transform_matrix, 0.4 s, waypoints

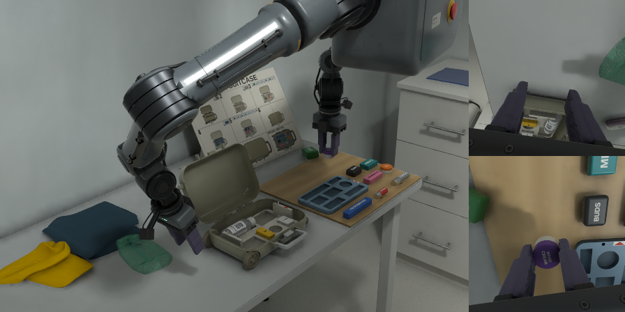R 334 -409 84, 0 0 -100, -100 5 0, 32. L 350 289 117, -6 -37 -93, 99 -17 0, 49. Base. Camera -423 1209 877, 52 -75 -41, -83 -56 -4
right matrix: -0.053 -0.999 0.000 0.334 -0.999 0.053 -0.002 -0.409 0.002 0.000 -1.000 0.084; gripper: 0.032
left matrix: 0.157 0.985 -0.064 0.350 0.914 -0.170 -0.369 0.289 -0.375 -0.001 -0.927 0.117; gripper: 0.049
base: 0.000 0.000 0.000

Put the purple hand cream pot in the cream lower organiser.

right matrix: 0.534 -0.845 -0.001 0.323 -0.845 -0.534 0.002 -0.322 -0.003 0.000 -1.000 0.093; gripper: 0.026
left matrix: 0.158 0.985 -0.064 0.351 0.914 -0.170 -0.368 0.290 -0.374 -0.001 -0.927 0.117
